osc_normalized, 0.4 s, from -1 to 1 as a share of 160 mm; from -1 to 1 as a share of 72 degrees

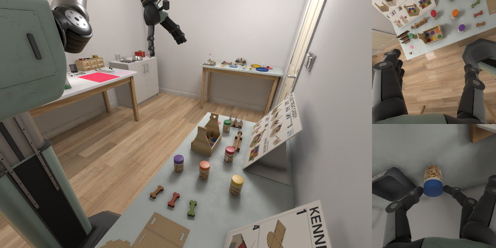R 656 -594 75, 29 -17 -94, 49 87 0, 41, tips 0 -31 145, 23 102 129, 0 27 146, -23 102 129. L 344 427 490, 38 5 -92, -54 -80 -27, 126, tips 0 76 145, 23 -74 147, 0 -74 147, -23 -74 147. Base. Camera 628 -268 566, -23 83 -51, 96 28 2

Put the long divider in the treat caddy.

[0.005, -0.005, -0.018, 0.000, 0.000, 0.000, 0.65, 0.000, 0.118, -0.035, 0.000, -0.029, 0.024, 0.000, -0.168, -0.062, 0.000, -0.029, 0.024, 0.000, 0.000, 0.000, 0.000, 0.000, 0.000, -1.00, 0.000, 0.000, 0.000, 0.000, 0.000, 0.000, 0.000, 0.000, 0.000, 0.000, 0.000, 0.000, 0.000, 0.000, 0.000]
